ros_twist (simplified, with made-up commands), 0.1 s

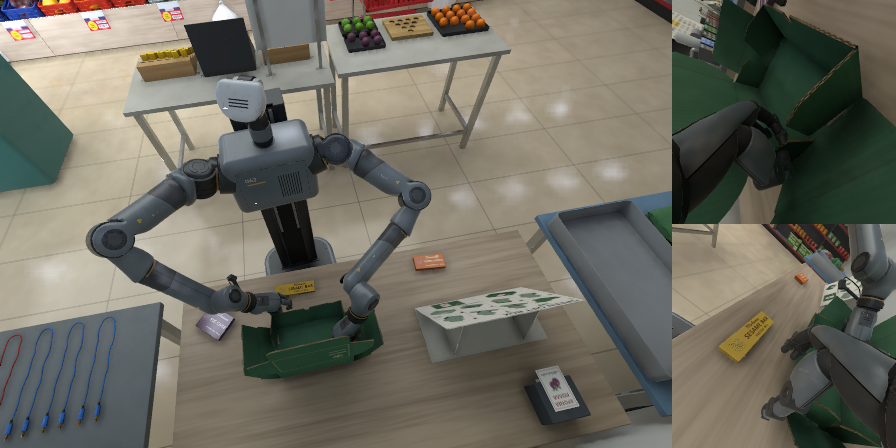R 399 -116 851, 0 -1 -100, 5 100 -1, 83, tips 17 -3 124, 28 97 124, 6 96 124, -13 40 67. L 584 112 824, 43 15 -89, -4 99 15, 0, tips 18 -35 107, 24 -50 108, 6 -45 63, -14 -43 56. Base. Camera 846 36 1975, -54 12 -83, 26 96 -4

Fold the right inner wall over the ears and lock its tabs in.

right_twist: {linear: {x: 0.074, y: -0.001, z: -0.013}, angular: {x: -0.03, y: 0.03, z: -0.02}}
right_gripper: {position: 0.083}
right_thumb: {thumb_x: 0.000, thumb_y: 0.000, thumb_z: 0.000}
right_index: {index_x: 0.000, index_y: 0.000, index_z: 0.000}
right_middle: {middle_x: 0.000, middle_y: 0.000, middle_z: 0.000}
right_ring: {ring_x: 0.000, ring_y: 0.000, ring_z: 0.000}
left_twist: {linear: {x: 0.000, y: 0.007, z: 0.000}, angular: {x: 0.00, y: 0.00, z: 0.00}}
left_gripper: {position: 0.000}
left_thumb: {thumb_x: 0.000, thumb_y: 0.000, thumb_z: 0.000}
left_index: {index_x: 0.000, index_y: 0.000, index_z: 0.000}
left_middle: {middle_x: 0.000, middle_y: 0.000, middle_z: 0.000}
left_ring: {ring_x: 0.000, ring_y: 0.000, ring_z: 0.000}
cmd_vel: {linear: {x: 0.000, y: 0.000}, angular: {z: 0.00}}
